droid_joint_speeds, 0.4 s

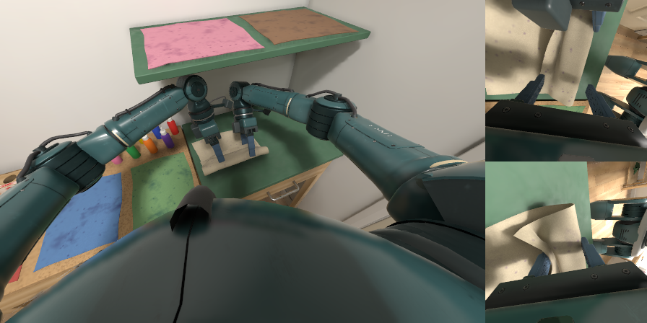R joints 71 12 -84 46 97 -111 -62, 466 -124 844, -62 -1 -79, -78 -14 61, 54. L joints 67 10 -70 74 81 -97 -19, 459 -11 887, -24 -16 -96, -95 -15 26, 80. Torso joints 391. Base. Head -13 54. Camera 100 -16 1309, 57 -13 -81, -22 -97 0

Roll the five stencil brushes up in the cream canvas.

[0.00, 0.00, 0.00, 0.00, 0.00, 0.00, 0.00, 0.54, -0.02, 0.16, -0.17, 0.64, -0.49, 0.17, 0.41, 0.32, 0.000, 0.000, 0.000, 0.000, 0.00, 0.00]
